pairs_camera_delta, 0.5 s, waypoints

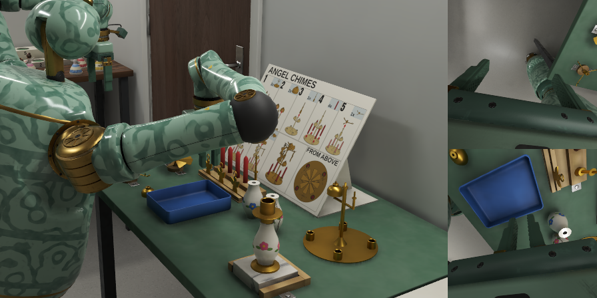R -35 27 1402, 0 94 34, 93 -12 35, 19. L -355 -192 1757, -1 94 35, 54 30 -79, 110. Base. Camera 636, 1 -94 -35

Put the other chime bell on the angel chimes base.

R: position x=-152 y=+27 z=+93 rotation rx=+0.1 ry=-15.7 rz=-5.2 | L: position x=+0 y=+0 z=+0 rotation rx=+0.0 ry=+0.0 rz=-0.1 | base forward=+0 left=+0 turn_left=+0.0
